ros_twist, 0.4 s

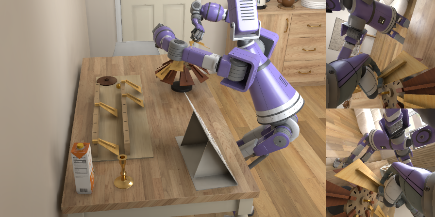R 486 -238 302, 23 46 -85, -88 48 2, 0, tips 17 37 106, 19 56 108, 6 45 63, -10 43 55. L 508 -97 254, 9 -51 -86, 98 18 -1, 0, tips 17 -36 106, 19 -54 108, 7 -45 64, -10 -42 56. Base. Camera -400 1883 1147, 40 -77 -50, -89 -46 1

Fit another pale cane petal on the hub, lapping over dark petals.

right_twist: {linear: {x: 0.001, y: 0.000, z: -0.020}, angular: {x: 0.00, y: 0.00, z: 0.00}}
right_gripper: {position: 0.000}
right_thumb: {thumb_x: 0.000, thumb_y: 0.000, thumb_z: 0.000}
right_index: {index_x: 0.000, index_y: 0.000, index_z: 0.000}
right_middle: {middle_x: 0.000, middle_y: 0.000, middle_z: 0.000}
right_ring: {ring_x: 0.000, ring_y: 0.000, ring_z: 0.000}
left_twist: {linear: {x: 0.000, y: -0.001, z: -0.018}, angular: {x: 0.00, y: 0.00, z: 0.00}}
left_gripper: {position: 0.000}
left_thumb: {thumb_x: 0.000, thumb_y: 0.000, thumb_z: 0.000}
left_index: {index_x: 0.000, index_y: 0.000, index_z: 0.000}
left_middle: {middle_x: 0.000, middle_y: 0.000, middle_z: 0.000}
left_ring: {ring_x: 0.000, ring_y: 0.000, ring_z: 0.000}
cmd_vel: {linear: {x: 0.000, y: 0.003}, angular: {z: 0.004}}
